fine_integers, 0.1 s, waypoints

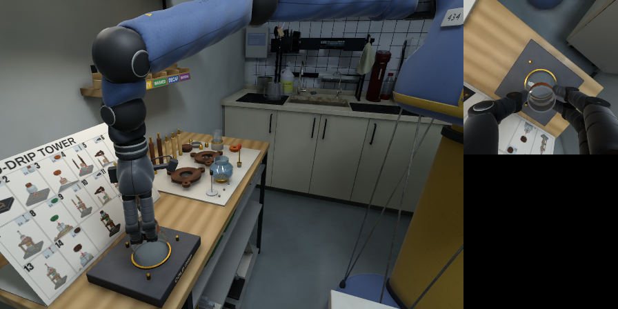R 956 38 117, -2 0 -100, -3 100 0, 40, tips 0 -32 176, 15 31 178, -15 30 178. Base. Camera 873 518 492, -21 -89 -40, -97 23 1
95580,3842,11661,432,-31183,31,3994,0,-3214,17645,1517,3066,17783,-1517,2994,17758,0,0,0

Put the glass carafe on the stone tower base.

95524,3825,11664,426,-31196,69,4825,0,-3739,17672,1517,3534,17802,-1517,3452,17779,-3,69,-6
